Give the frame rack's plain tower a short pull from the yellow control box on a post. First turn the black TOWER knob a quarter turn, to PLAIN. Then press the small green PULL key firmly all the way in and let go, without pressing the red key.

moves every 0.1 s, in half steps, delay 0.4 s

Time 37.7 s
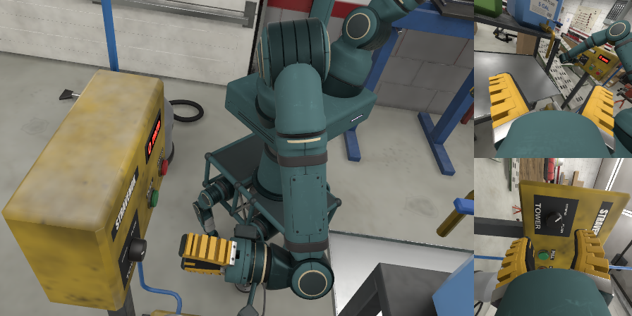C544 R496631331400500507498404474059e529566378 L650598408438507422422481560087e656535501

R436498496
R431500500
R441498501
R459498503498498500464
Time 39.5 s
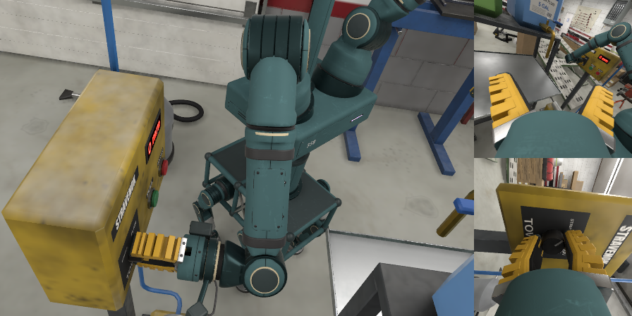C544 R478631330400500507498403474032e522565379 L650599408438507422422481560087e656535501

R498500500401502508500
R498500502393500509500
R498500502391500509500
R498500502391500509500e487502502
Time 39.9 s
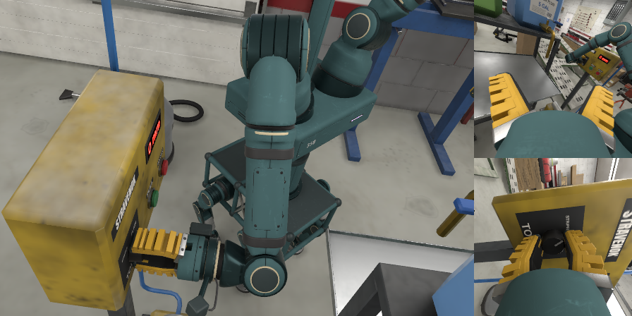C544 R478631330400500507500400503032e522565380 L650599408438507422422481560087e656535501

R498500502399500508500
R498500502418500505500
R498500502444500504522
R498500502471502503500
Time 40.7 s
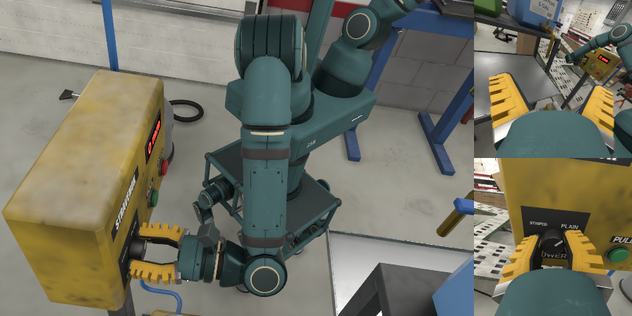C544 R478631330400500507507476597032e519565380 L650599408438507422422481560087e656535501

hold
hold
R518502503503498496500
R537504509507496493460
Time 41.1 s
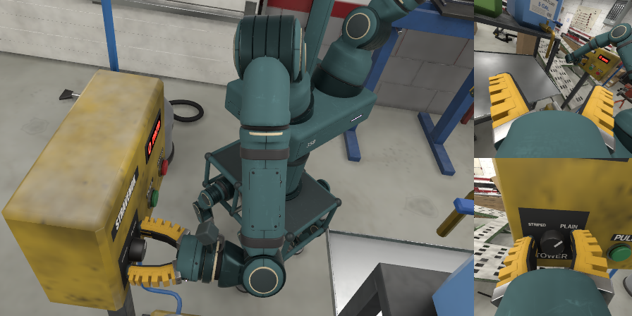C544 R478631330400500507507479597051e519566380 L650599408438507422422481560087e656535501

R544504516513492486460
R540506524518488479460
R533510532520486477500
R527514540523488476500
R523514543523488476460
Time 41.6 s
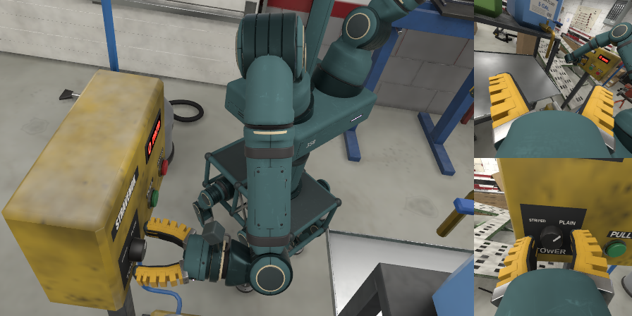C544 R481632331400502506505476597051e520565380 L650599408438507422422481560087e656535501

R515514543520488477500
R510514545523486476500
R508514546523486476500
R504514547521488475500
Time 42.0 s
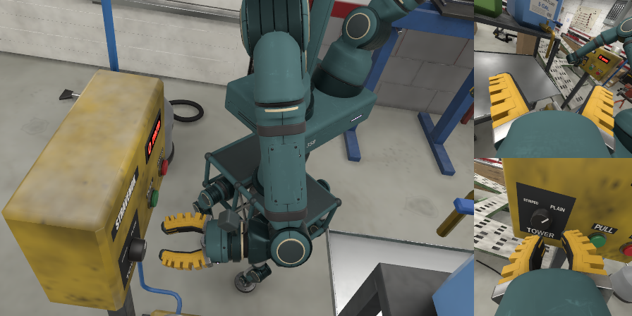C544 R489634338402518498491462592016e520557386 L650599408438507422422481560087e656535501

R498516546521488475500
R490514545523488476500
R484512542522488478500
R482508531518490481500
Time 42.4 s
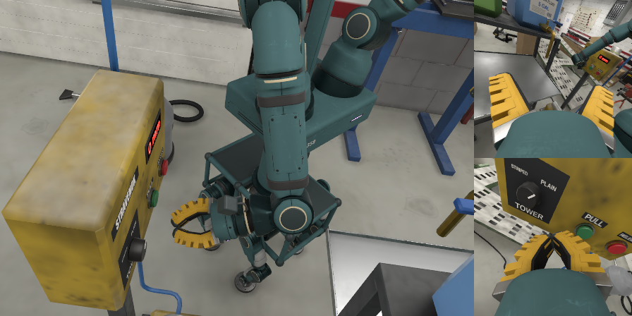C544 R492637347407535492475451583000e518549393 L650599408438507422422481560087e656535501

R481506517513492484500
R489502506
R495500503
hold
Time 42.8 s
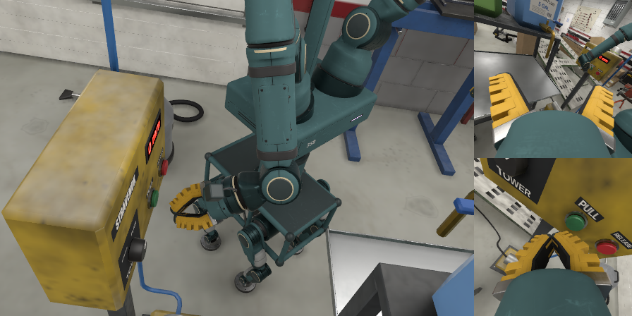C544 R490640357415552491458444571000e515542402 L650599408438507422422481560087e656535501

hold
R488500500
R478500500
R477500502
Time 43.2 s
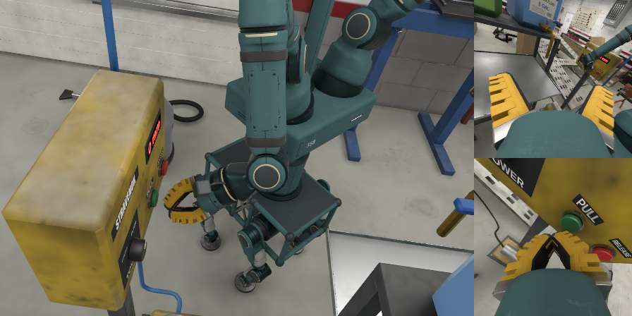C544 R487641359419559492452443566000e514540406 L650599408438507422422481560087e656535501

R484500501
R487500502
R489500502
R489500502
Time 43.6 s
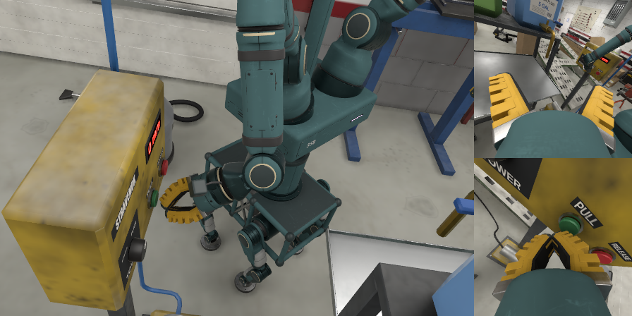C544 R485641359419558492452443566000e513540406 L650599408438507422422481560087e656535501

R489500502
hold
hold
R516498501
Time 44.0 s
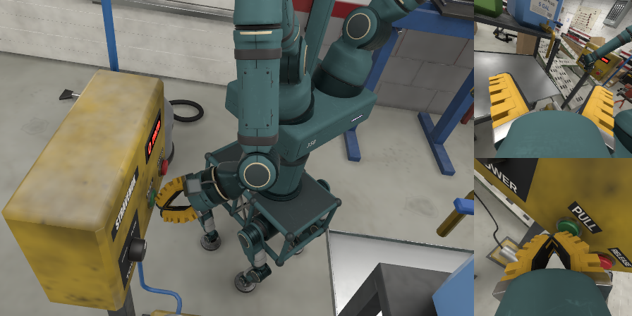C544 R483641360419559491451443566000e513540407 L651599408438507422422481560087e656535501

R543496498500500500540
R574490497500500498540
R594484497500500498540
R602476496500500500540
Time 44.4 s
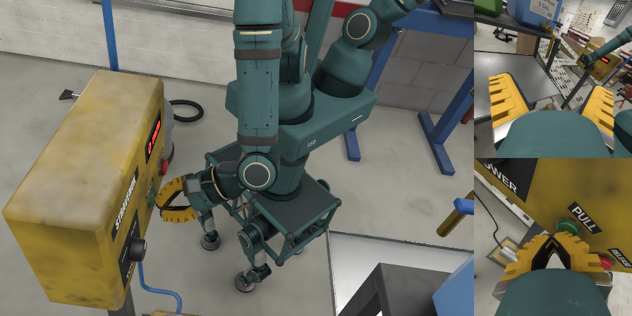C544 R483641360419558491451443566000e513540407 L651599408438507422422481560087e656535501

R596474499500500500540
R575476499500500500540e516500493
R553482501502502500537
R524492500
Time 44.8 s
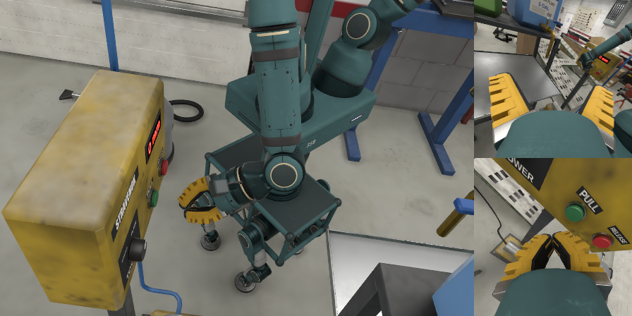C544 R497638359420559491451443566009e516539406 L650599408438507422422481560087e656535501

R508498499500500500500
hold
hold
hold
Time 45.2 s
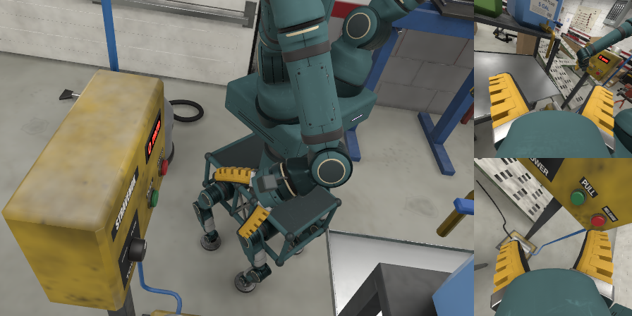C544 R513633359420559492451443566086e520538405 L650598408438507422422482560087e656535501

hold
hold
hold
hold
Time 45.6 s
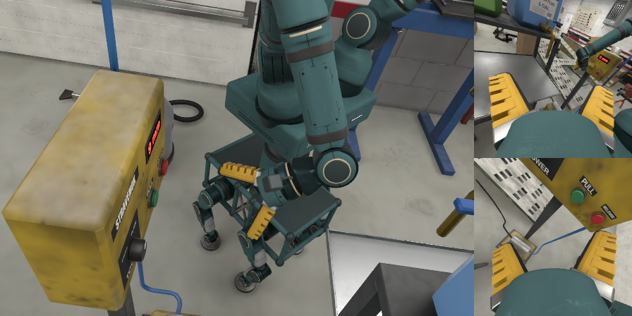C544 R515633359420559492451443566087e520539404 L650599408438507422422481560087e656535501

hold
hold
hold
hold
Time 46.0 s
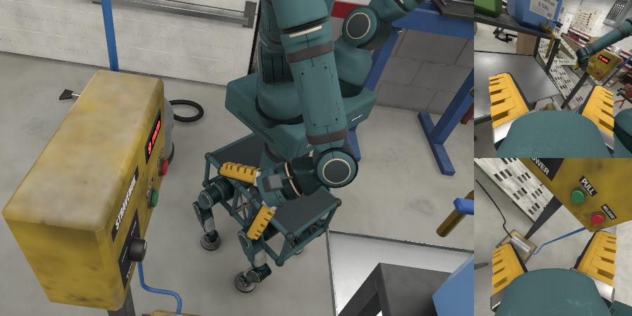C544 R514633359420559492451443566087e520539404 L650599408438507422422481560087e656535501

hold
